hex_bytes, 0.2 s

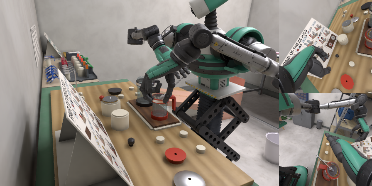R 164 236 842, 39 92 1, 25 -9 -96, 29, tips 56 104 74, 26 141 100, 4 153 102, -18 145 98, -40 123 85. L 60 242 582, 0 100 0, 96 0 -29, 30, tips 15 -24 124, 24 -69 125, 6 -69 125, -10 -40 66, -21 -39 60. Base. Camera 466, 0 36 93, 100 -1 0

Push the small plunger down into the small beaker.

8377EC7EB81C830874B4880E802801800800800800800800800800800800800800800800800800800800AF3800800800800800800800800800800800800800800800800800800
